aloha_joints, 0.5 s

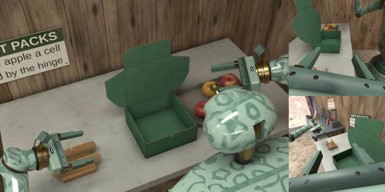R joints 57 47 -7 139 -109 75 -23, 440 -122 329, 41 89 -20, 91 -39 13, 80. L joints 26 66 6 103 -73 97 -111, 464 312 200, 14 -95 -29, -96 -5 -29, 84. Torso joints 205. Base. Camera -267 382 1070, 68 -26 -69, -39 -92 -4
[0.450, 1.145, 0.111, 1.791, -1.275, 1.690, -1.932, 0.76, 0.998, 0.819, -0.113, 2.419, -1.899, 1.304, -0.393, 0.73, 0.205, 0.000, 0.000, 0.000]

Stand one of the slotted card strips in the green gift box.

[0.914, 1.214, -0.349, 1.566, -1.581, 1.936, -1.981, 0.49, 0.901, 0.612, -0.214, 2.219, -1.620, 1.267, -0.842, 0.41, 0.205, 0.000, 0.000, 0.000]
